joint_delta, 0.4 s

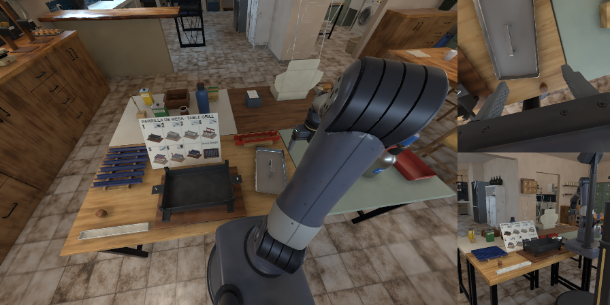R joints 34 25 92 0 64 -30, 400 -234 272, -1 0 -100, -7 -100 0, 85. Torso joints 534. Base. Head -8 52. Camera 15 142 793, 61 -9 -79, -14 -99 0

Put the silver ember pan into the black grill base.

R442591525501380618477 E500500
